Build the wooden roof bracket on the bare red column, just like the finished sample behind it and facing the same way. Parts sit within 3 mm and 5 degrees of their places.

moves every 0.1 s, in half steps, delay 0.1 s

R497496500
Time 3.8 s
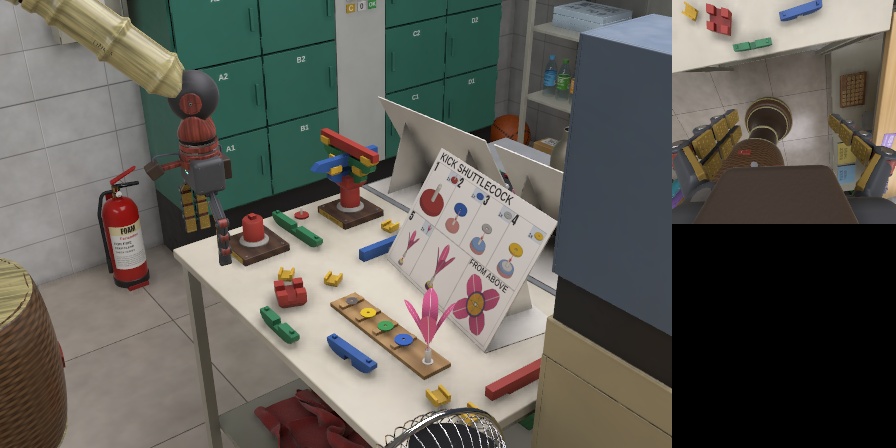C528 R439670540500600500546500411132e353540534

B501499500
B505496500
B510491500
B515486500
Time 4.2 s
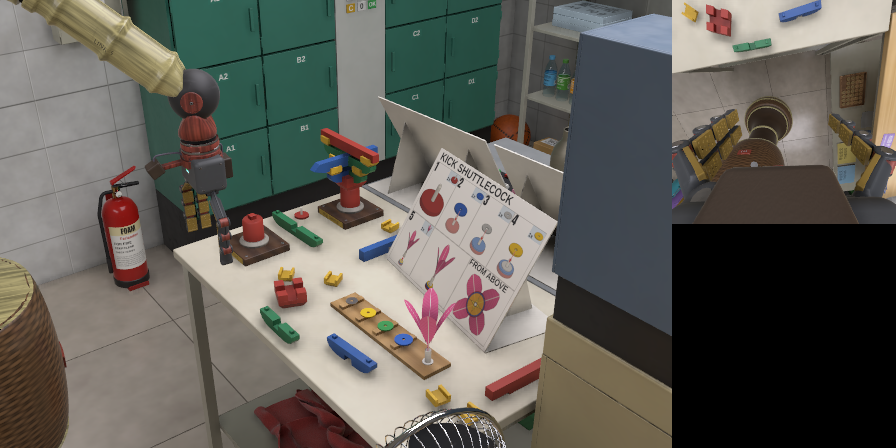C528 R440669540500600500546500411132e354540534

B520482500
B524479500
B528475500
B532472501
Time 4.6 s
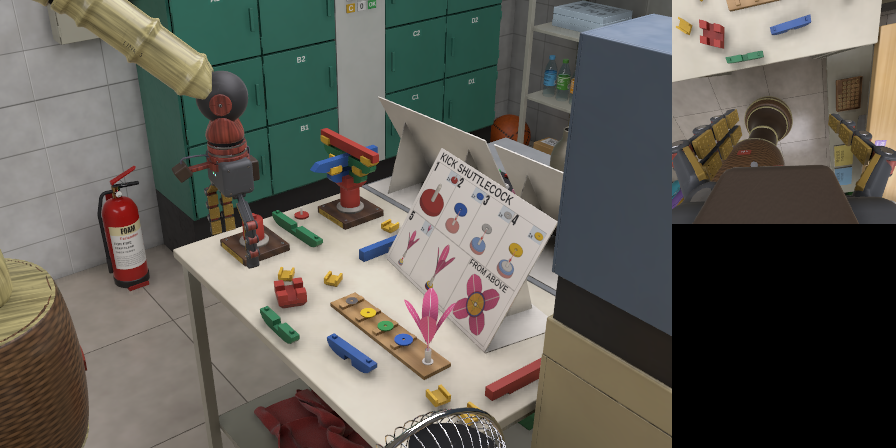C528 R453670537500600500546500411132e365541531

B536469501
B538467500
B540465500
B542463500
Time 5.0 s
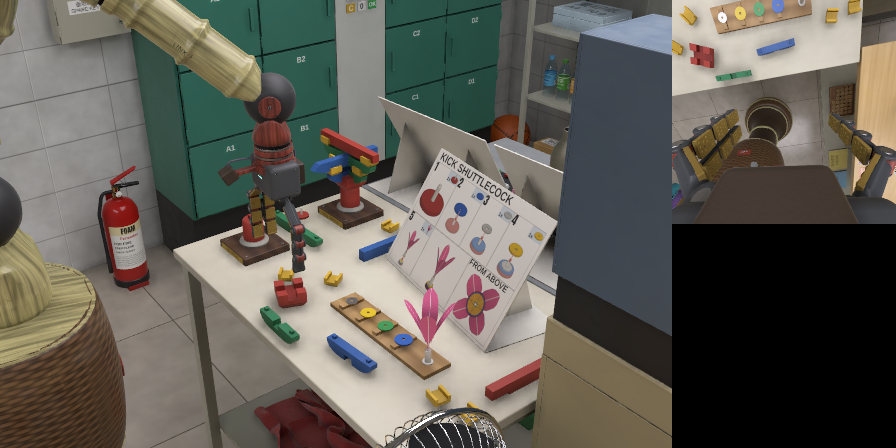C528 R473670532500600500546500411132e384541527

B543462500
B543462501
B543462501
B542463500
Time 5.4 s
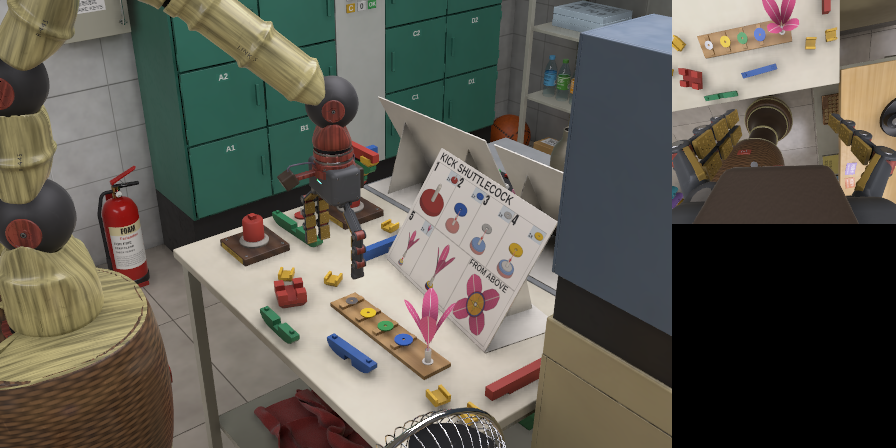C528 R497670526500600500546500411132e408540521

B541465500
B539466500
B536468501
B532472501
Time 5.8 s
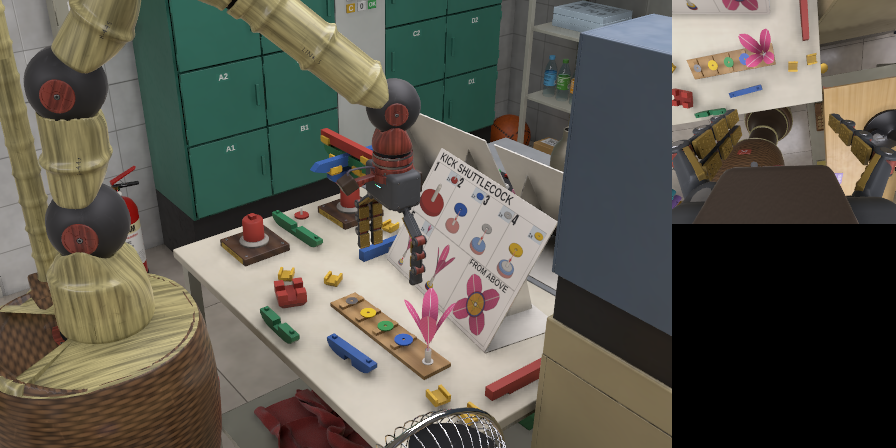C528 R520670521500600500546500411132e431540515

B528475500
R494496502 B525478500
B521482500
B516486500
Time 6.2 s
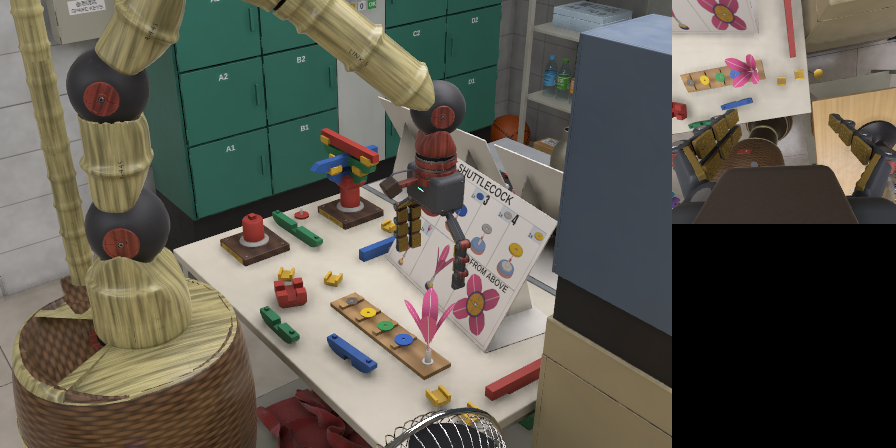C528 R535670517500600500546500411132e447540511

B511490500
hold
hold
hold
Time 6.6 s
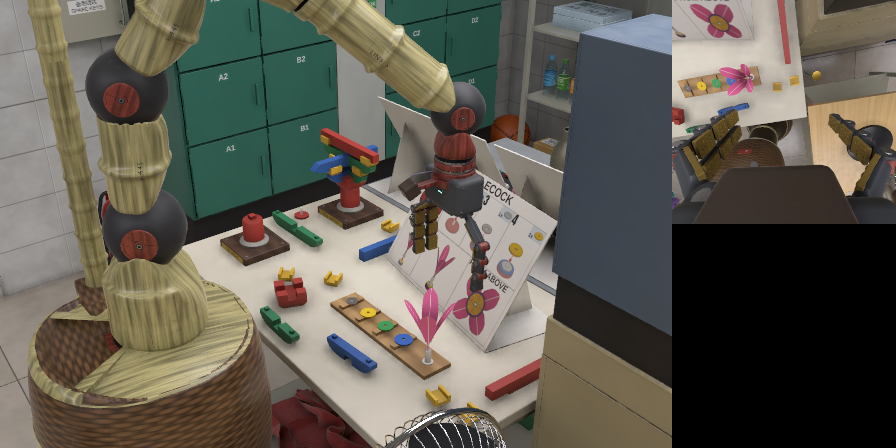C528 R540670516500600500546500411132e454540510

hold
hold
hold
hold
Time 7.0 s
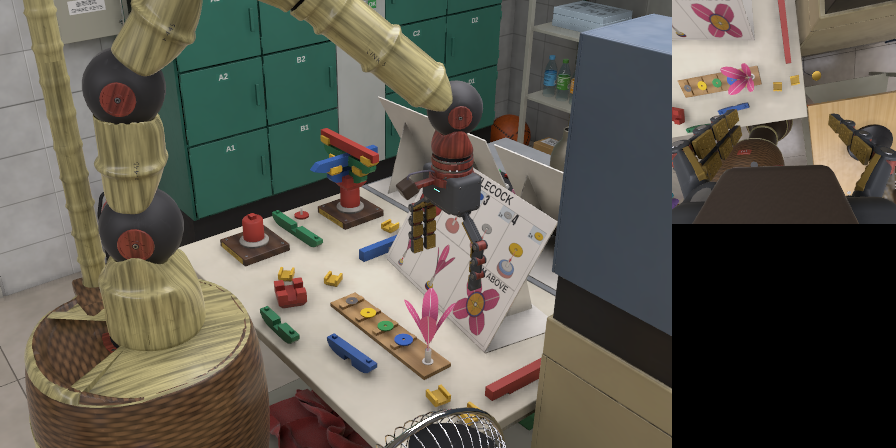C528 R540670516500600500546500411132e454540510

hold
hold
R494496505500500500460
R489496511500500500460
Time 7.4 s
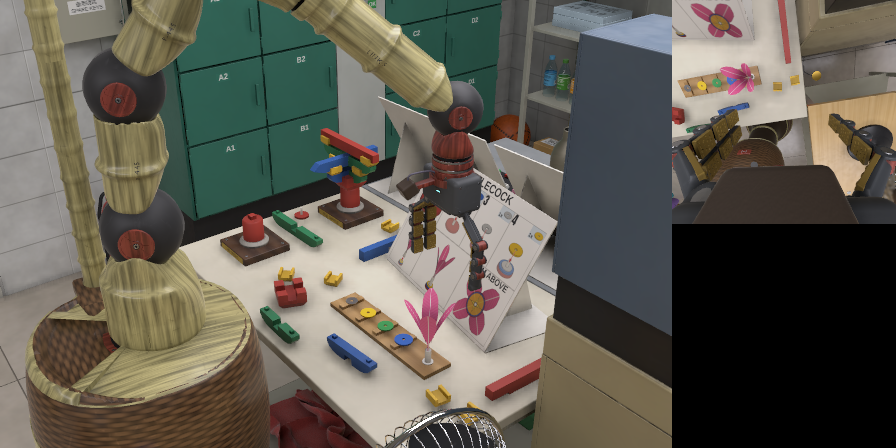C528 R540670516500600500546500411132e454540510

R480498523500500500460
R470502533
R458508547500502500460
R450516559500504500465
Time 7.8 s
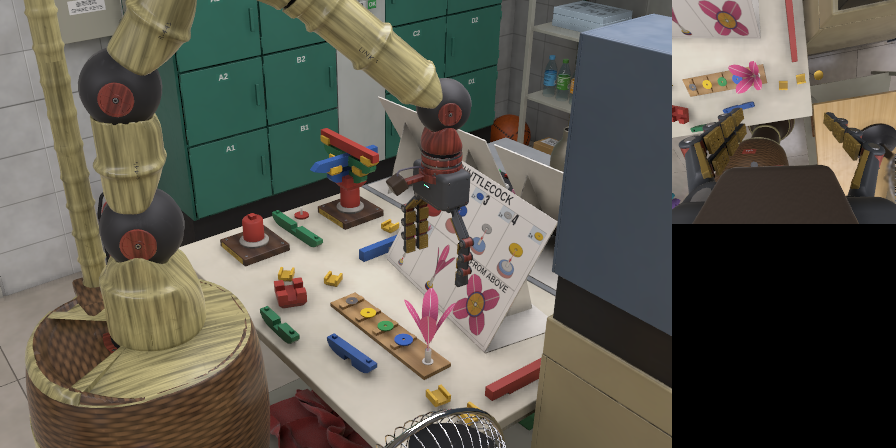C528 R535671522500600499546500411117e451540511

R444524568502506499500
R439534572503506500500
R438538573501506502500
R438540573501506502500
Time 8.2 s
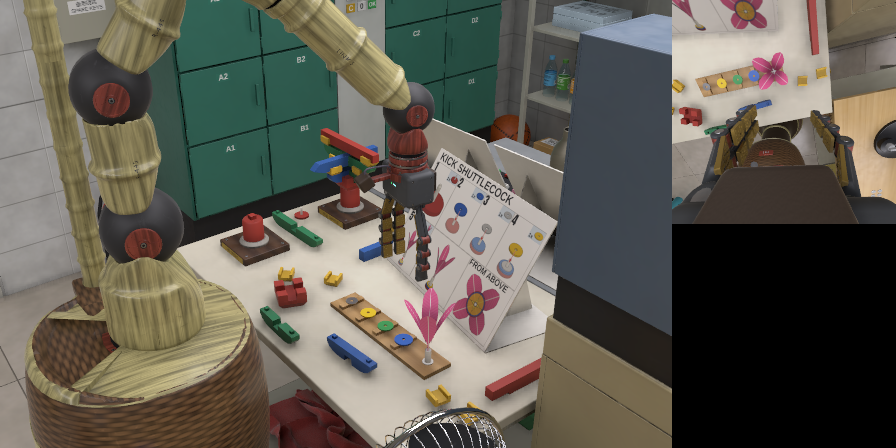C528 R523677538501600499542499409086e447539515

R438542573503506500500
R438542573503506500500
R438540573503506500500
R438540573503508500500
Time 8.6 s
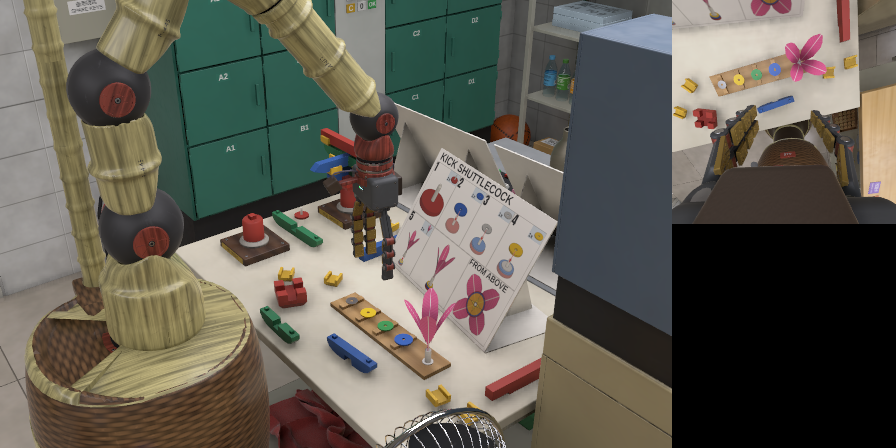C528 R510687554501600499538499407086e446541521

R438540573503508500500
R438542573503506500500
R438542573504506502500
R439542572502508503500
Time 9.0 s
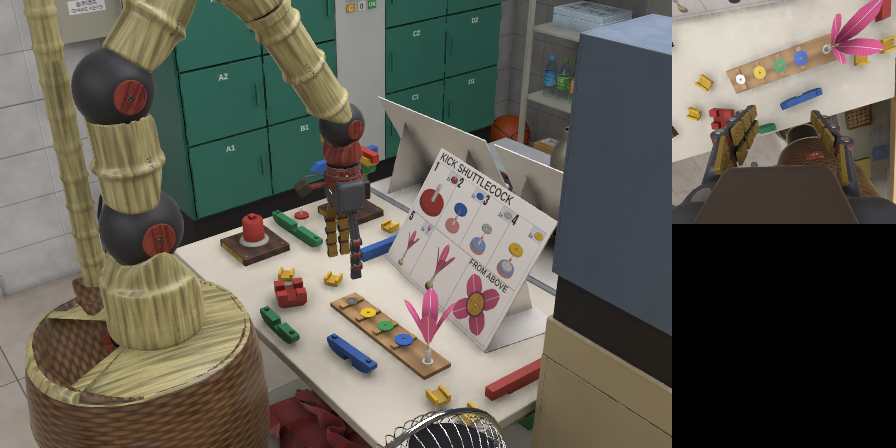C528 R497696571501600499533498405086e447544530

R439542572503508500500
R439542572503506500500
R438542571504506502500
R441542574504506502500
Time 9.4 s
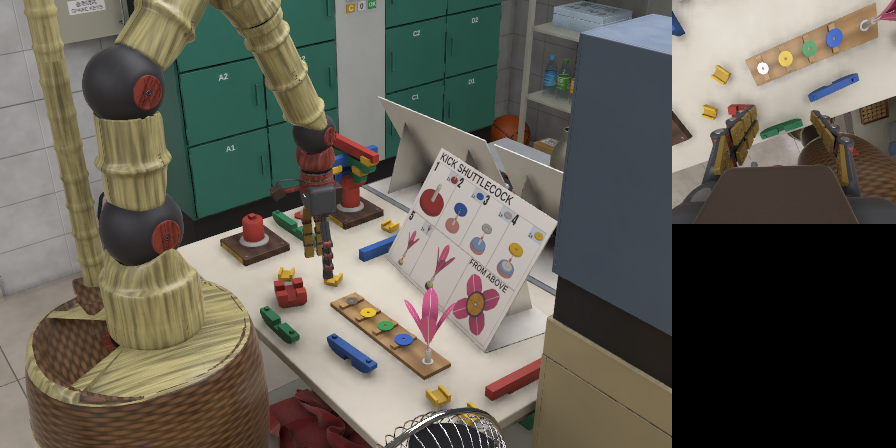C528 R484706587501600498527498404086e447549542

R443544570504506502500
R446546564503506500500
R453546554
R461544545504502502500
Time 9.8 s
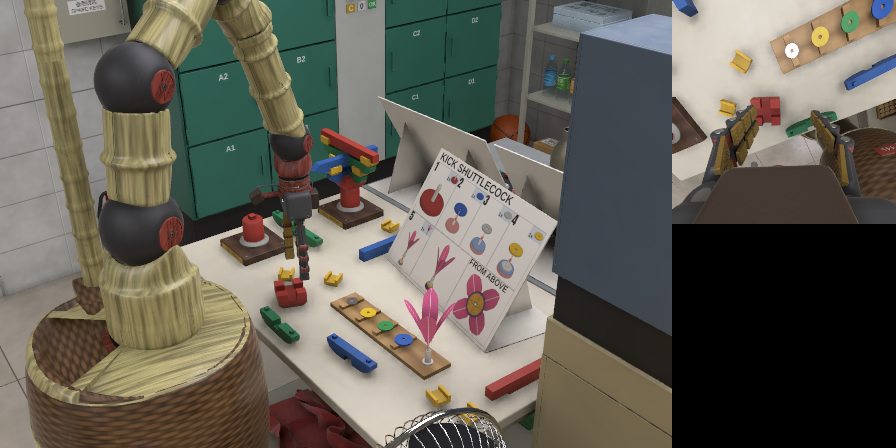C528 R472717603501600499523498403086e446556556

R474538532504502502500
R483532521
R490522510
R496514501
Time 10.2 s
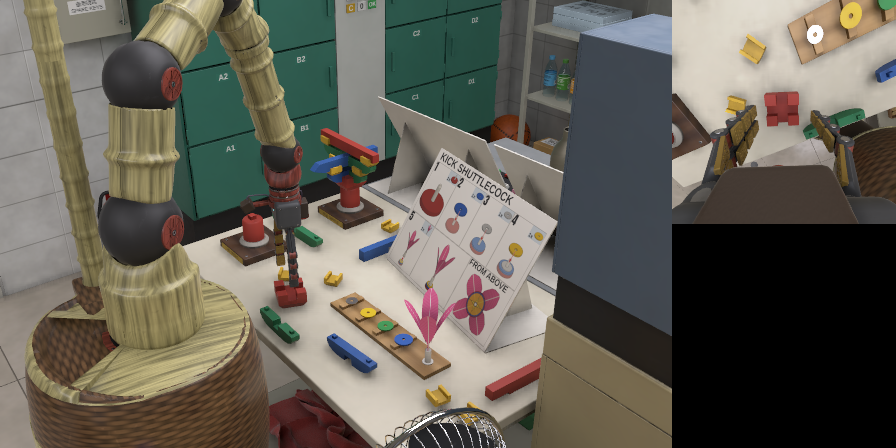C528 R466725609500600499522499402086e445562565

R500504500
R499500498
R499498498
hold
hold
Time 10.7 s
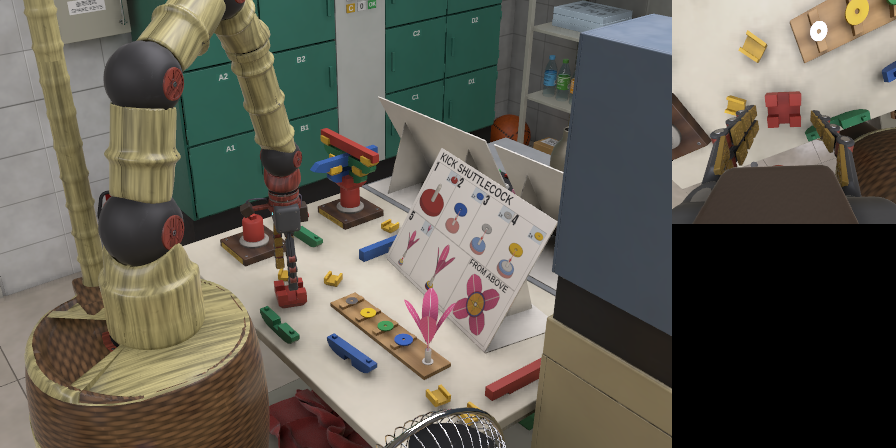C528 R466727610500600500522500402086e446564567

hold
hold
R499494496
hold
R499496496
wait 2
R499514498
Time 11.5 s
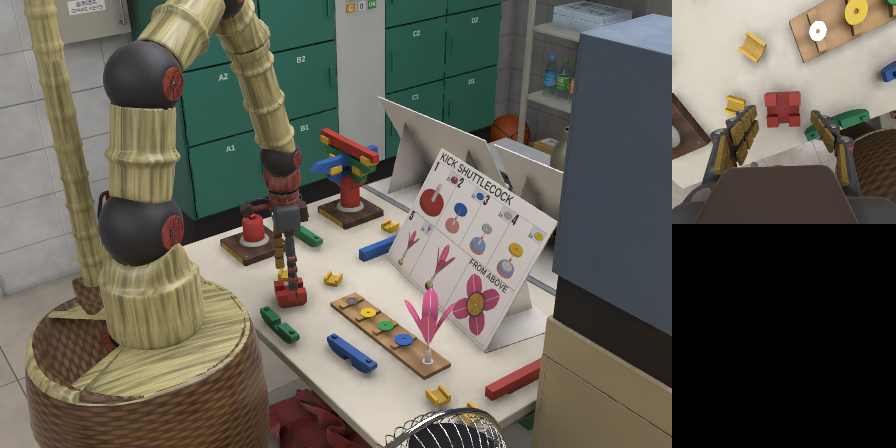C528 R466727609500600500522500402086e446564567

R500532500
R499542498
R499540498500500500486
R498534497
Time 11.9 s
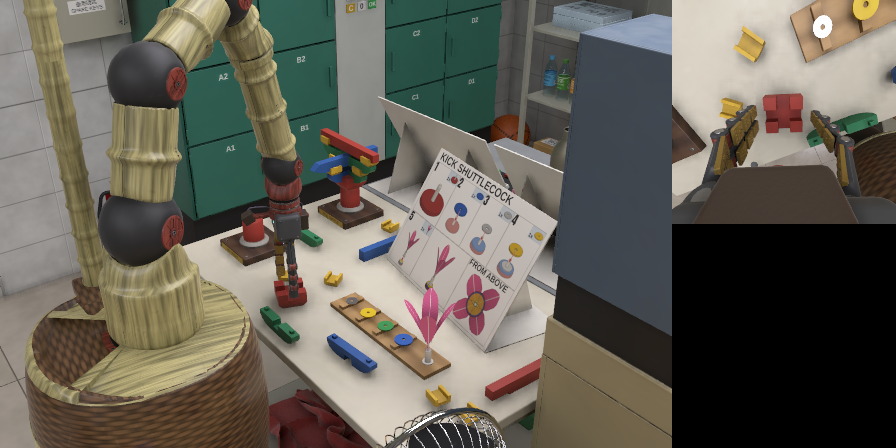C528 R466733610500600500522500402086e448568571

R499526496
R499512496
hold
R499496498
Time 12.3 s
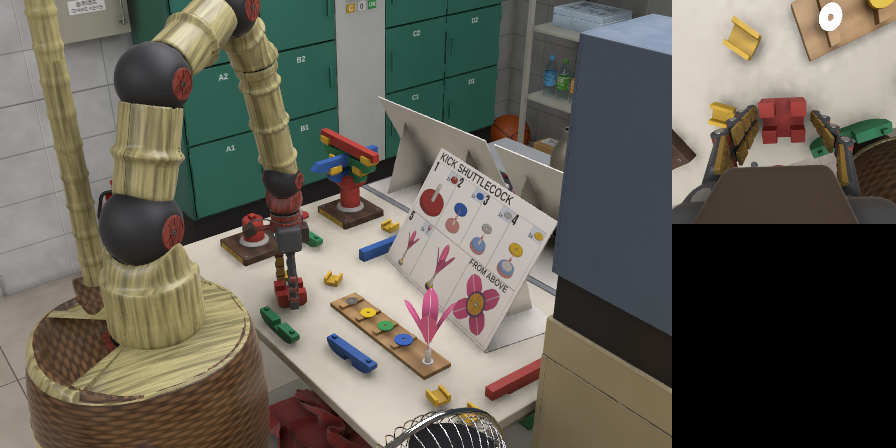C528 R466739610500600500522500402084e449573574

R499498498500500500478
hold
hold
hold
